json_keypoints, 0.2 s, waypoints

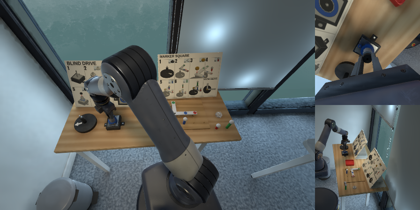R 473 297 105, 0 1 -100, -77 -63 0, 25. Head -14 52. Camera 14 137 719, 60 -15 -79, -24 -97 0
{"arm": {"points": [473.5, 295.3, 225.0, 490.6, 310.9, 105.1, 455.6, 282.2, 104.9]}, "head": [-0.245, 0.908]}

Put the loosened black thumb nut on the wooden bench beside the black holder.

{"arm": {"points": [472.5, 294.9, 228.0, 473.4, 316.4, 108.2, 473.5, 275.1, 107.9]}}
